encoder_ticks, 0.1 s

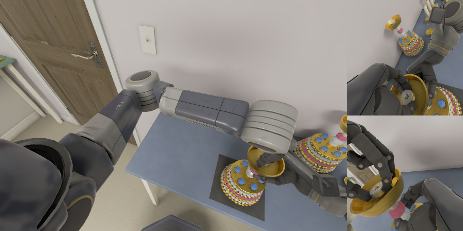R joints 94 68 -114 106 139 -43 -17, 369 -152 144, -24 88 -40, 97 26 0, 22, tips 18 28 124, 24 64 125, 7 67 125, -10 43 56, -22 42 51. L joints -3 83 -75 103 55 -87 58, 364 -146 225, -1 1 -100, -74 67 1, 23, tips 18 -28 124, 24 -65 125, 6 -66 125, -10 -40 64, -21 -40 58. Torso joints 591. Base. Camera 104 25 628, 60 23 -76, 36 -93 0
3119,2817,747,3254,3631,1560,1855,22,18,28,124,24,64,125,7,67,125,-10,43,56,-22,42,51,2018,2997,1190,3216,2672,1056,2711,23,18,-28,124,24,-65,125,6,-66,125,-10,-40,64,-21,-40,58,591,0,0,2048

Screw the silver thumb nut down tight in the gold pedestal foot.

3120,2811,743,3250,3626,1561,1848,7,9,42,119,24,60,124,6,58,122,-11,42,56,-22,42,51,2084,2964,1222,3193,2798,1182,2370,7,17,-49,117,22,-53,121,6,-53,120,-10,-40,61,-20,-40,55,590,0,0,2048
